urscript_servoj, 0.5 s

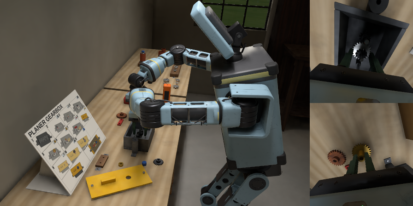R joints 111 33 -114 83 -84 68 -29, 544 -211 42, 1 0 -100, -98 20 -1, 20. L joints 102 11 -100 86 86 -79 165, 472 4 50, 0 1 -100, 100 -1 0, 47. Torso joints 475. Base. Camera 231 1200 815, 13 -89 -44, -99 -16 4
servoj([1.9325, 0.5680, -1.9931, 1.4549, -1.4740, 1.1870, -0.5074]) # right
rq_move(208) # right
servoj([1.7854, 0.1911, -1.7514, 1.4967, 1.4974, -1.3739, 2.8843]) # left
rq_move(146) # left
set_torso([0.475])
set_base([0.000, 0.000, 0.0000])

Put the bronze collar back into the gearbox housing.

servoj([2.0414, 0.5836, -1.9381, 1.5359, -1.4196, 1.3037, -0.5000]) # right
rq_move(255) # right
servoj([1.8518, 0.2398, -1.6897, 1.5556, 1.5511, -1.4506, 2.9083]) # left
set_base([0.000, 0.000, -0.0001])
